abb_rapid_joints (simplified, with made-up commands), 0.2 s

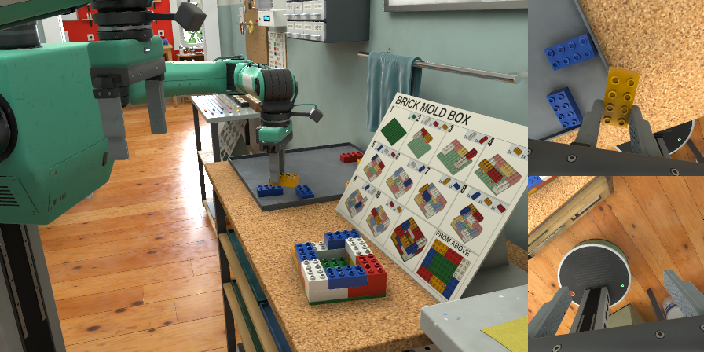R joints 127 58 -94 128 -57 100 -108, 382 -240 306, 0 0 -100, 0 -100 0, 110. L joints 81 55 -82 122 87 -94 58, 480 234 87, -1 0 -100, -15 -99 0, 30. Torso joints 548. Base. Camera 649 -786 451, -18 92 -33, 98 18 -5
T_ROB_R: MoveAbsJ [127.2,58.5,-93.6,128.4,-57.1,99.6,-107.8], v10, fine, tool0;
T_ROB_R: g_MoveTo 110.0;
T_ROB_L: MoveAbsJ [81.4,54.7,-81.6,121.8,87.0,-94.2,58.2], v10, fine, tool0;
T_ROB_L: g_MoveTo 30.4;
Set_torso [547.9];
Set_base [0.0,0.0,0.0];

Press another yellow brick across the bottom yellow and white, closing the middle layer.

T_ROB_L: MoveAbsJ [81.5,52.1,-81.5,120.6,86.9,-94.5,49.9], v80, fine, tool0;
T_ROB_L: g_MoveTo 0.0;
